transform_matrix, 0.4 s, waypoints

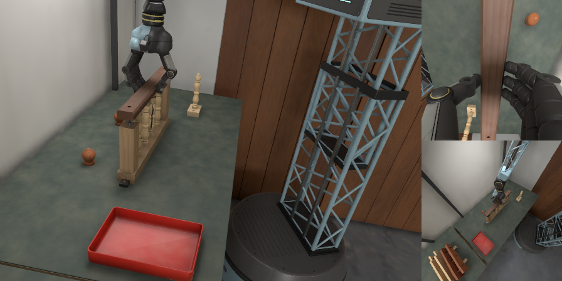R 671 26 224, 1 0 -100, 93 -37 1, 38, tips 0 -31 175, 30 30 178, 0 30 178, -30 30 178. Camera 772 954 571, -28 -83 -49, -96 25 13
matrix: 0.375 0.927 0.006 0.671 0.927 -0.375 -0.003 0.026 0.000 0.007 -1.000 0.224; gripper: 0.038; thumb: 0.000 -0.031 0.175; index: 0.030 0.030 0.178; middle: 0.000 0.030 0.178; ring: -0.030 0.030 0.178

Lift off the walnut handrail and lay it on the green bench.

matrix: 0.375 0.927 0.005 0.671 0.927 -0.375 -0.003 0.026 -0.001 0.006 -1.000 0.248; gripper: 0.023; thumb: 0.000 -0.003 0.164; index: 0.030 0.015 0.173; middle: 0.000 0.013 0.172; ring: -0.030 0.014 0.174
